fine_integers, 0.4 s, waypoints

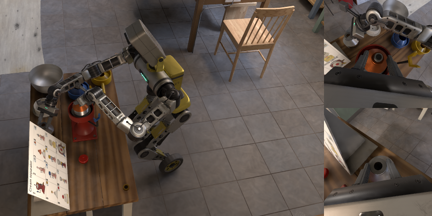R 719 -108 103, 57 41 -71, 57 -82 -1, 46. L 498 -48 278, 26 -63 -73, -92 -39 0, 52. Base. Camera 802 1161 1643, -39 -53 -76, -86 50 9
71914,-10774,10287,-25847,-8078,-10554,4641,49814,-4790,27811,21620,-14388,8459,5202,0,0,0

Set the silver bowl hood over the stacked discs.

71507,-10611,17979,-25830,-8094,-10599,3563,49639,-4459,28786,21623,-14389,8460,5201,-8,-1,-1
